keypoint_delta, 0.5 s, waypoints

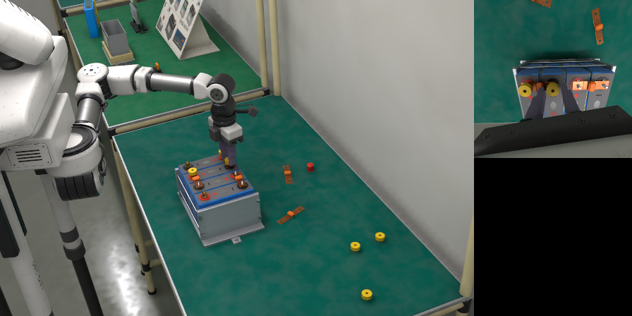R -109 1003 1461, 0 100 -1, 54 -1 -84, 30. Base. Camera 1160, -5 57 82, 100 8 0

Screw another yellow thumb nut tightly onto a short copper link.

R500501500477499453523500548
